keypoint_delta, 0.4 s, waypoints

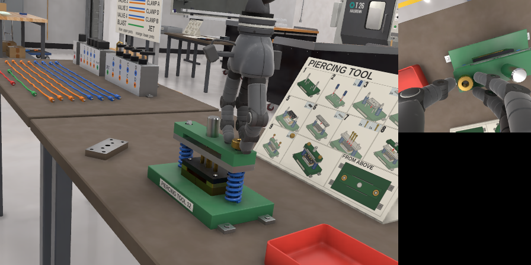R 96 207 752, 0 100 1, -22 0 98, 32, tips 0 -28 176, 15 26 178, -15 26 178. Base. Camera 360, 3 27 96, 99 -10 0

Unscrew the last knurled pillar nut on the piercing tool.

R499499501462500510536500489t500500500i500500500m500500500 B500500500
